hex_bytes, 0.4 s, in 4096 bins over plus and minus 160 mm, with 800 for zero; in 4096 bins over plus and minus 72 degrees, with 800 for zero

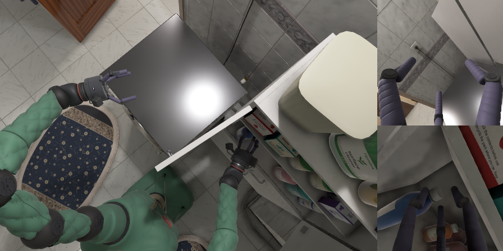R 282 1013 73, 49 8 87, 4 -100 7, 54. L -197 780 240, 96 7 26, 23 29 -93, 102. Camera 2086, 0 99 11, 100 0 0

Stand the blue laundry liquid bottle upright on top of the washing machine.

7FA8138FB8008008007998008007FF800800800000
